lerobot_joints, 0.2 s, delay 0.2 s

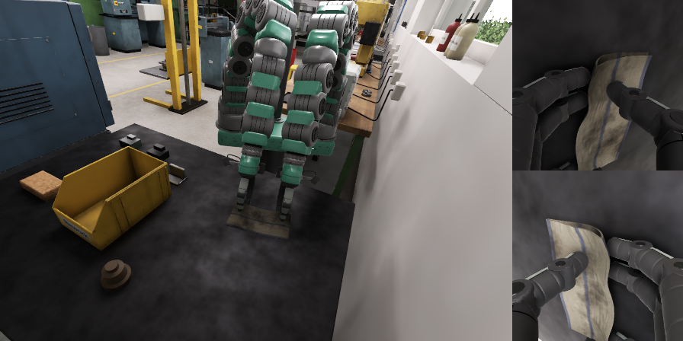R joints -11 7 -10 31 21 2 -167, 623 -137 22, 50 -9 -86, -85 17 -50, 14, tips 0 -16 145, 12 15 146, -12 15 146. L joints -22 9 -4 28 -10 3 -150, 647 -17 22, 49 -10 -86, 86 -8 50, 14, tips 0 16 146, 12 -14 146, -12 -15 147. Camera 1111 -136 512, -80 5 -59, -2 99 10
{"right_j1.pos": -10.6, "right_j2.pos": 6.9, "right_j3.pos": -9.7, "right_j4.pos": 31.5, "right_j5.pos": 21.3, "right_j6.pos": 2.2, "right_j7.pos": -167.1, "right_grip.pos": 11, "right_thumb_x.pos": 0.0, "right_thumb_y.pos": -16.4, "right_thumb_z.pos": 145.3, "right_index_x.pos": 11.5, "right_index_y.pos": 15.0, "right_index_z.pos": 146.2, "right_middle_x.pos": -11.5, "right_middle_y.pos": 15.0, "right_middle_z.pos": 146.5, "left_j1.pos": -22.3, "left_j2.pos": 9.1, "left_j3.pos": -3.6, "left_j4.pos": 28.4, "left_j5.pos": -9.8, "left_j6.pos": 3.3, "left_j7.pos": -149.5, "left_grip.pos": 11, "left_thumb_x.pos": 0.0, "left_thumb_y.pos": 16.3, "left_thumb_z.pos": 145.6, "left_index_x.pos": 11.5, "left_index_y.pos": -14.1, "left_index_z.pos": 146.3, "left_middle_x.pos": -11.5, "left_middle_y.pos": -14.9, "left_middle_z.pos": 146.7}

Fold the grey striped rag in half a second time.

{"right_j1.pos": -11.6, "right_j2.pos": 5.9, "right_j3.pos": -8.6, "right_j4.pos": 31.5, "right_j5.pos": 10.3, "right_j6.pos": 3.7, "right_j7.pos": -157.7, "right_grip.pos": 43, "right_thumb_x.pos": 0.0, "right_thumb_y.pos": -38.7, "right_thumb_z.pos": 145.3, "right_index_x.pos": 11.5, "right_index_y.pos": 37.4, "right_index_z.pos": 146.2, "right_middle_x.pos": -11.5, "right_middle_y.pos": 37.4, "right_middle_z.pos": 146.5, "left_j1.pos": -23.7, "left_j2.pos": 7.9, "left_j3.pos": -0.8, "left_j4.pos": 27.6, "left_j5.pos": -11.4, "left_j6.pos": 7.3, "left_j7.pos": -151.7, "left_grip.pos": 37, "left_thumb_x.pos": 0.0, "left_thumb_y.pos": 32.2, "left_thumb_z.pos": 145.6, "left_index_x.pos": 11.5, "left_index_y.pos": -31.7, "left_index_z.pos": 147.0, "left_middle_x.pos": -11.5, "left_middle_y.pos": -30.5, "left_middle_z.pos": 146.7}
